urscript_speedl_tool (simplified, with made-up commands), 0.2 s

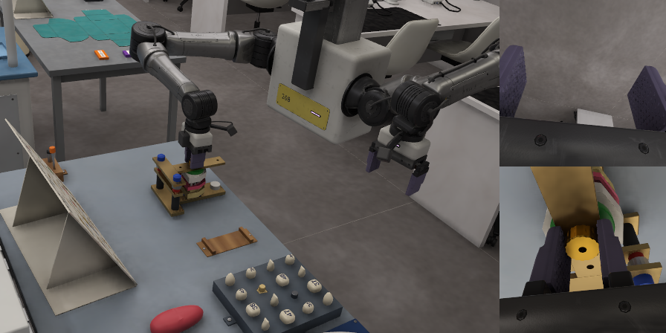R -52 823 1352, 0 100 -1, 48 0 -88, 27. L 387 602 1013, 0 100 0, -68 0 74, 94. Base. Camera 948, 7 52 85, 99 -13 0

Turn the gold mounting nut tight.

right: speedl(in_tool([0.000, 0.000, 0.000, 0.00, 0.00, 0.00]), a=5)
right: rq_move(254)
left: speedl(in_tool([0.000, 0.000, 0.000, 0.00, 0.00, 0.00]), a=5)
left: rq_move(0)
set_base([0.000, 0.000, 0.00])
